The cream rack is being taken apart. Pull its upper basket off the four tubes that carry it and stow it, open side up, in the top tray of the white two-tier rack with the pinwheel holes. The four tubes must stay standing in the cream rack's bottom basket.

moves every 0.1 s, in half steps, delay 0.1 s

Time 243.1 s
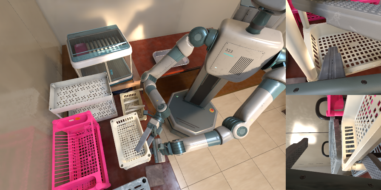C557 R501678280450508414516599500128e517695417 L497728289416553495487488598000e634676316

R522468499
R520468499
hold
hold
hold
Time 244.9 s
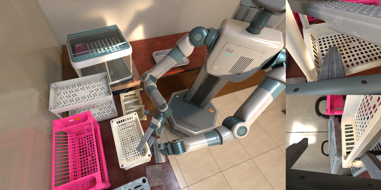C557 R503678280450509414517598500128e518696417 L498728289415553495487488598000e634675316

R495468505
R494468501
R495468495 L521570501
R495468489
R494466485
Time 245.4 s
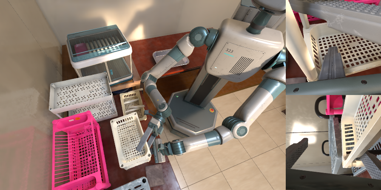C557 R503678280451509414519598500128e517696418 L497728289415553495487487598000e634675316

R491466490 L521572501505498485500
R489466496 L521572503
R488466503
R487466507
R490466502
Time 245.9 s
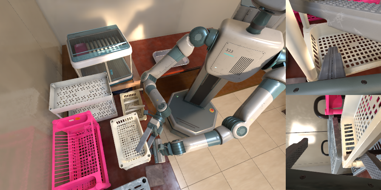C557 R502678280451510413520598500128e517695417 L497728288415553495487487598000e634675316

R493466496 L523572503
R494466491
R495466487
R494466491
R493466497
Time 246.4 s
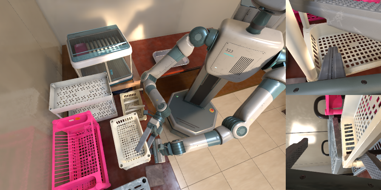C557 R502678280451511413520598501128e517695417 L497728289415553495487487598000e634675316

R491466504 L521572503
R489466507
R490466502
R493466497 L523572503
R496466491
R497466486
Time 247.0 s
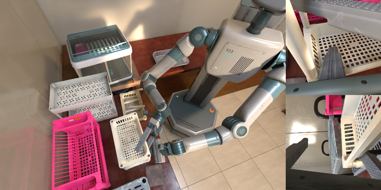C557 R502678280451510413520598500128e517695418 L497728288415553495486487598000e634675316

hold
hold
hold
R496466491 L522572505
hold
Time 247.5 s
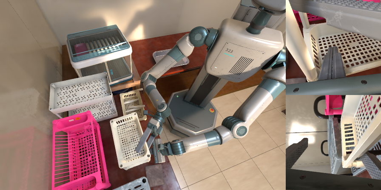C557 R502678279451511414520598501128e517695417 L497728289415553495487487598000e634675316

hold
hold
R502476489
R503476487
R504476493
R504474499 L524572505
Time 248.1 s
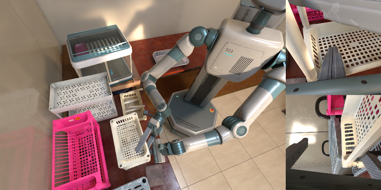C557 R502677279451510414519598500128e517695416 L497728288415553495487487598000e634675316

R503474505
R502474510
R506474507
R507474503 L523572503
R509474496
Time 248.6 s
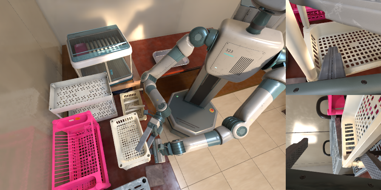C557 R502676280451508413518598499128e517695417 L497728288415553495486487598000e634675316

R508474492
R507474494
R502496500
R499500504 L521572503
R497500507
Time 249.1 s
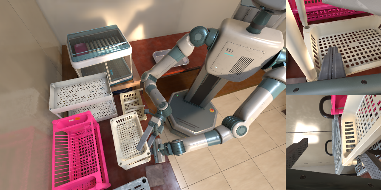C557 R503673280451507413518598497128e517695416 L497728289415553495486487598000e633675316

R499500504
R499502496
R502502491
R501502487 L523572503
R500502492
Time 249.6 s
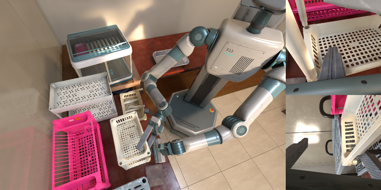C557 R503673280451507413519598497128e517695417 L497728289415553495486487598000e633675317

R498500499
R496500507 L521572503
R494500510
R495500505
R498502499
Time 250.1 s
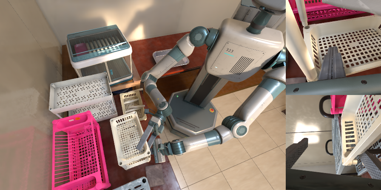C557 R503673280451507413519598497128e517695417 L497728289415553495486487598000e633675317

R500502492
R501502487
R500502492 L521572503
R498500499
hold
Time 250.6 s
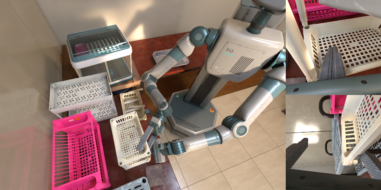C557 R504673280451507413519598497128e518695416 L497728289415553495486487598000e633675317

R497500503
hold
hold
R484518528501510504500 L513550501502500491500
R470534556500520508500 L504528501499500496500
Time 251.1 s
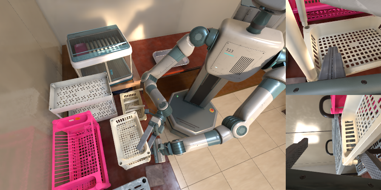C557 R504673280451507413519598497128e518695416 L497728289415553495486487598000e633675316

R460546581503528512500 L502512501
R458550592503532512500e534536558 L504496501
R457544596502534508500e535532553 L515482503
R456538603503536505500e535528551 L528468506502500500500e537514481
R459532606502538501500e535526545 L551448515501502504500
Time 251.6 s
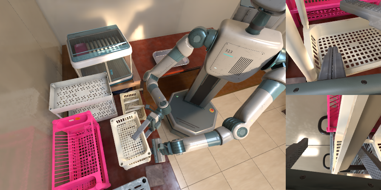C557 R495682295435504424512599495128e522701426 L498727289416554494486488598000e635676315

R460528608504538501500 L564438528500504510500
R459530604504538499500 L548448555498512519500
R462530599504538499500 L516460578499518529500
R465528588503534497500 L487476604500522535500
R474522572503530497500 L473488613500522537500
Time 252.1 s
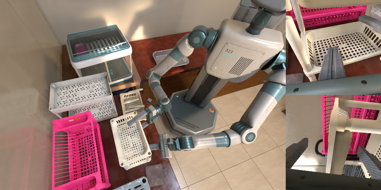C557 R487687315419506442511599495128e528705435 L505718297411545499493487599000e649683311

R483514549502520500500 L471500612499518531500
L471510603499514523500
R498504511500506500500 L475514588500512516500
R501500504 L481512568499508513500
L490508544
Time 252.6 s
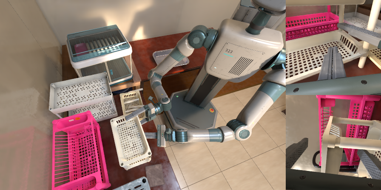C557 R484690323413507451511599494128e532708437 L499719317405529510506487599000e648688317

hold
hold
hold
hold
hold
R506498499504498499460 L505504503
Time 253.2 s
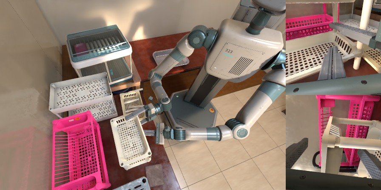C557 R484690323413507451511599494128e532708437 L498720321404527511508488599000e646688319

R508496498510496498460 L507512503501500498500
R508496498510496498460 L509518502
R504496501506498499460 L511526504501500496500
R502500500502500500460 L513534503501500494500
R502500500500500500460 L515540503502500491500
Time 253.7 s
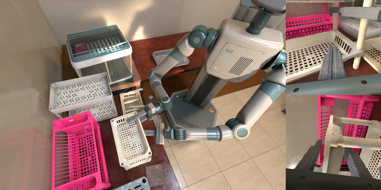C557 R485689323414510450512599498047e531707436 L498720321404527511508488599000e646688319

R500494498498500500490 L515548503
R500490498496500499490 L517552502502502489500
R499486496489502496490 L517556502
R499482496482502494500 L519558504
R497478497475502489500
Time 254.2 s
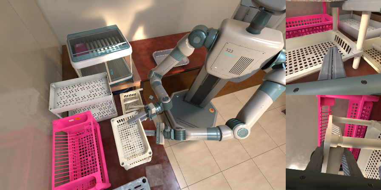C557 R485689323414510450513599498035e531707436 L498720321404527511508487599000e646687318

R497474497469502489500
R495472497464502488500 L517558502501500487500
R495468497462502488500
R497466497465502490500
R497466497467502491500
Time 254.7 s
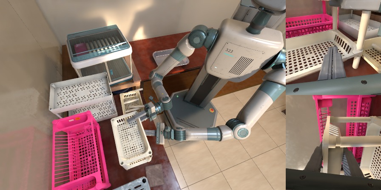C557 R485689323414508450518597486038e534709436 L498720321404527511508487599000e646687318

R497466497471502492500
hold
R497468495
hold
hold
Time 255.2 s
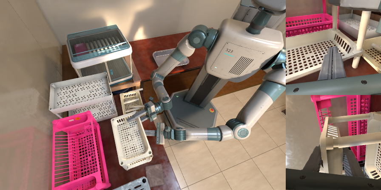C557 R485687323413507451521595477041e536710436 L499720321404527511508487599000e647688318

hold
R495486497
R495490497
R495494497e501500504
R495498497485500499500
R495502497487500499500
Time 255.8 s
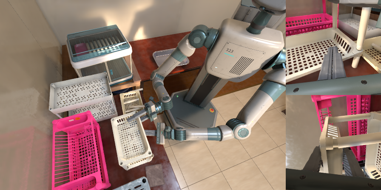C557 R485687323413507451521595477041e536710435 L499720321404527511508487599000e646687318

R495504497490500500500 L513556503
R497508497494500501500
R497510497499500502500 L513552503
R499514496500500502500 L511548504500500492500
R499518494505498503500 L509544504
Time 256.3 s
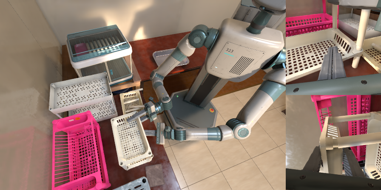C557 R485687323413507450520595477041e536710436 L499721321404527511508487599000e646687318

R499522494505498503500 L509540502
R499524494503498503500 L507538503
R501526494503500503500 L507536503
R503520493
R501522496 L509536504501500494500
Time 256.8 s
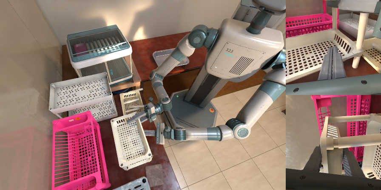C557 R485689322414507450518597483040e535709436 L498720321404527511508487599000e646688318

R500522500
R499522504
R499522506
R499522504
R500522500
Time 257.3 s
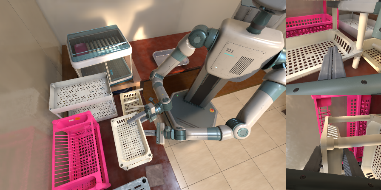C557 R485689322414508450518597484039e535709436 L499720321404527511507487599000e646688319

R500522498496500499500
L509536502
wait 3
R502522500492500500500 L507532503501502494500
R502524500489500498500 L507528503
R501526498 L505524503
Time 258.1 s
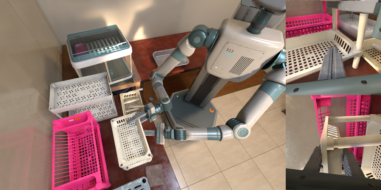C557 R485689322413508450518597484039e535709436 L499720321404527511508487599000e646688318

R501528496489500496500 L503522503499500496500
R501530498 L503520503
R501530504
R502532508
R500532510
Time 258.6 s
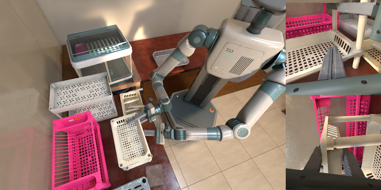C557 R484690322413508451518597483039e535709436 L498720321404526511508488599000e646688318

R501532506
R502530500 L505520503
R505530495
R506530492
R505528495
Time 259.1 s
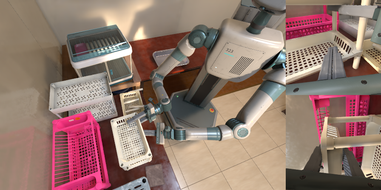C557 R484691322413507451518597483039e535710437 L498720321404527510507488599000e646688319

R502528500
R499526506
R498526509
R499526504
R500526500
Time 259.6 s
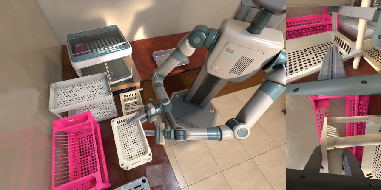C557 R485691322413507451518597482040e536710437 L498720321404526511507488599000e646688319

hold
R501524496
hold
R500524498
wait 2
R500516500500498500500 L507526503501502494500
R499510502509498502500 L508532500
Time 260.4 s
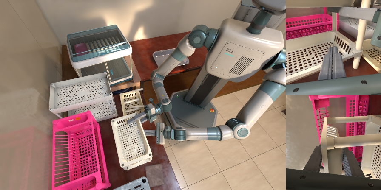C557 R485692322413507451518597483040e536710437 L498720321404527511507488599000e646688319

R499506506518496506500 L510540498502502491500
R498500509523496509500 L511546495
R497496507520498508500 L513552495502500489500
R495492505514500505490 L515556492
R495488503507500503490 L517560492
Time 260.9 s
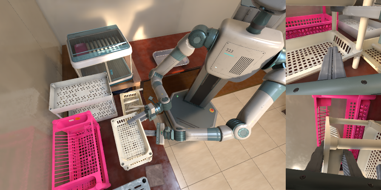C557 R485692323414510450514599496035e533708438 L498720321404527512508486599000e646686317

R494482501500500502490 L519564492499500488500
R494478499500500502490 L519566492
R491476498499502502500
R491474498492502500500e492496492 L519568492
R492472500487502499500
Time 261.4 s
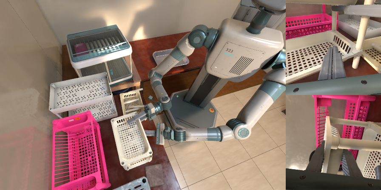C557 R485692324414511450514599497035e532708438 L498720321404527512509486599000e646686317

R494474499496502501500
R495476497505500505500
R495474497501500504500
R495474497494500501500
R495474497497500503500
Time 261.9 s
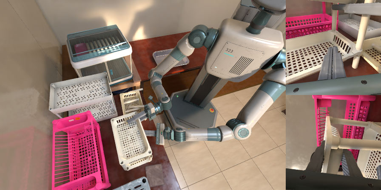C557 R484691324414511450515599495035e532708438 L498720320404527512509486599000e646686317

R495476497503500505500
R495476497505500505500
hold
hold
hold
hold
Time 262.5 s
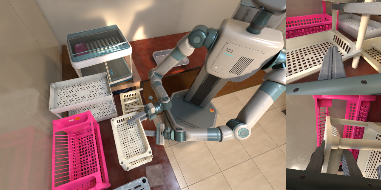C557 R484691324414511451515599495035e532708437 L498720320404527512509486599000e646686317

R494482501505498505500 L521566491
R495486505507498504500 L520566489
R494488508510498506500 L521566485
R492490510510500506500 L523566482
R490488511 L522566480499498488500
R490486511
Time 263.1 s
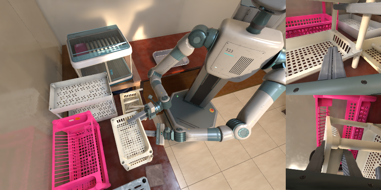C557 R485691324415511449514599498035e531707439 L498720320404527513509486599000e646686317

R490482509
R489478507
R489476505
R491474504
hold
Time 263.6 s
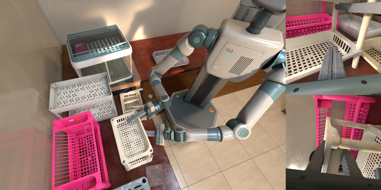C557 R484691325415511449514599498035e531707440 L498720320404527513509486599000e646686317

R492472502
hold
hold
hold
hold
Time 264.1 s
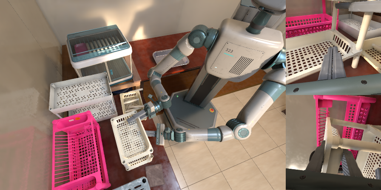C557 R484690325414512449515599498035e531707439 L498720320404527513509486599000e646686317

hold
R491474504503502505500
R491472504501502506500 L523568482
R491470504
R491470504
R490468502
R490470502503502505500
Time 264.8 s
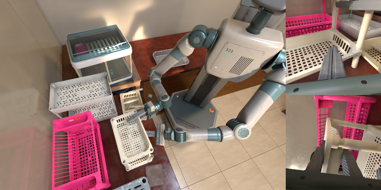C557 R484690325414511450515599497035e531707439 L499720320404526513509486599000e646686317

hold
hold
hold
hold
R492472502516500508500
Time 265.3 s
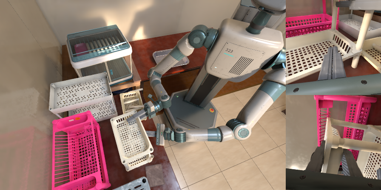C557 R484690325414511450515599497035e531707439 L498720320404526513509486599000e646686317

R492476502526500512500 L523570484499498486500
R492478502535498517500
R490478502535500517500
R490476502519500512500
R488472503499502504500
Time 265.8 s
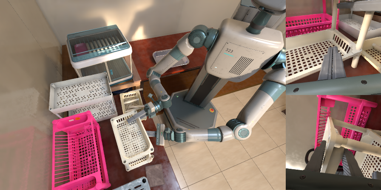C557 R484689325414513450510599509037e528705439 L499721320405527513509486599000e646686317

R494486499478502495500
R492488500468502493500e514510509
R493488497484502500500e501502504
R497492495508498506500e485490499
R496496493524498513500e478484493 L520570487
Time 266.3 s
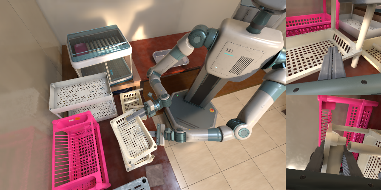C557 R483687326414512451513599501036e529706439 L499721319404527512509486599000e646686317

R497498495530496515500e474482494
R495494497517498510500
R493492497499500504500
R492488500484504500500 L520570487
R492486500472504496500
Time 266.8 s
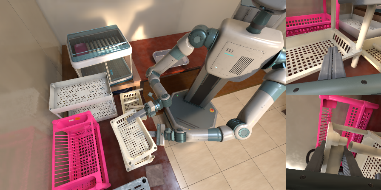C557 R484688326414514451511599508036e527704438 L499721319404527512509486599000e646686317

R494486499474502496500
hold
hold
R495488495
hold
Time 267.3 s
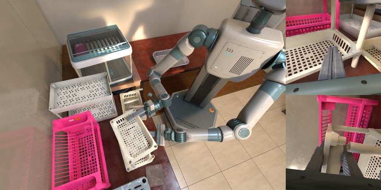C557 R483687326414511450514599498036e529706439 L499721319404527512509486599000e646686317

hold
R495496495498502499500 L517562492499500488500
R496502493501506498500 L515556492500500490500
R495504489503510495500 L511548495500500492500
R495504487503514495500 L510542498
R496502484501518498500 L508536500499500494500
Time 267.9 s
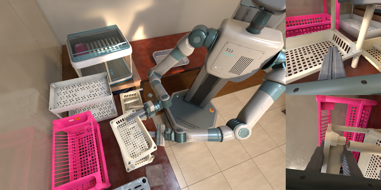C557 R483688325413513453516599499036e530706437 L499720319404527512509486599000e646686317

R500502484500518500500 L506530501
R505502485501516504500 L507526503499500496500
R507502486501512504500 L505522503
R507502488501508504500 L505512503
R506502490501506504500 L505504503
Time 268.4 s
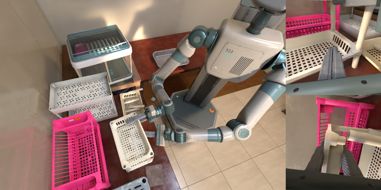C557 R483689323408513463514599500036e535709427 L498720319404526512509486599000e646686317

L505502503
hold
hold
L505502505
R502498500
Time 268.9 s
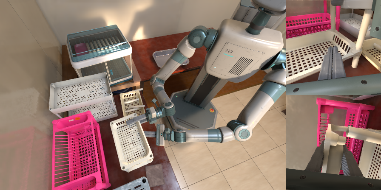C557 R483689322407512465513599500036e536710424 L498720319405528512508486599000e646685316

L505502505500500500500
hold
R502498501498500500500
hold
R502498501498500500540 L511500504
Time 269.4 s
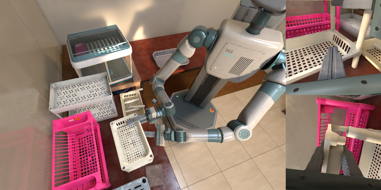C557 R483689322407512465513599500036e536709424 L498720319405527512508486599000e646685316

R502498500498500500540 L539490499e538520495
R502498500500500500524 L570480490500500498500e573532487
R502498501500500500500 L591472468498498499500e594528474
R504498499 L596468447494498499500e595508457
R510498481498490500500 L589472424491500498500e583482442
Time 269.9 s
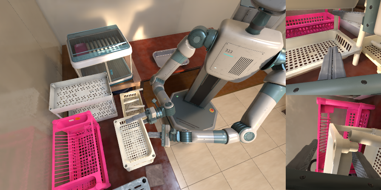C557 R483689321407512465513599500080e536710424 L508718316405529511508487599000e655690315

R517498459498480500500 L577480408489500498500e570460430
R523496441498470500500 L568482398487500499500
R527494432499466502500 L566488394487500499500
R529494421497464503500 L565486390487500499500
R531494413496464501500 L562488389487500497500
